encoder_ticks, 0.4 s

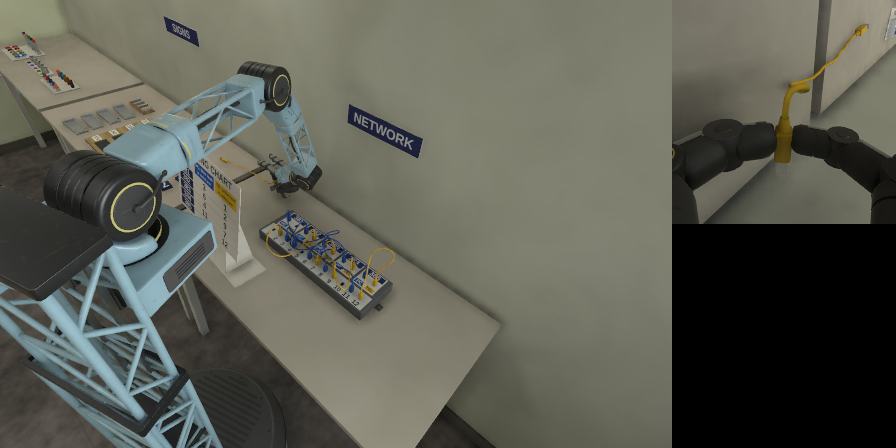R joints 1 83 -4 76 -84 -53 28, 857 167 58, 32 75 -57, 24 52 82, 7, tips 0 -17 157, 30 95 176, 0 14 160, -30 104 173. Torso joints 772. Base. Camera -250 -558 1050, 68 26 -69, 41 -91 6
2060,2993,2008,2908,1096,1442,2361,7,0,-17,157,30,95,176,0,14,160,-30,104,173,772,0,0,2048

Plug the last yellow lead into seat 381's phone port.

2060,2993,2008,2908,1097,1442,2361,9,0,-18,157,30,95,176,0,15,160,-30,105,172,772,0,0,2048
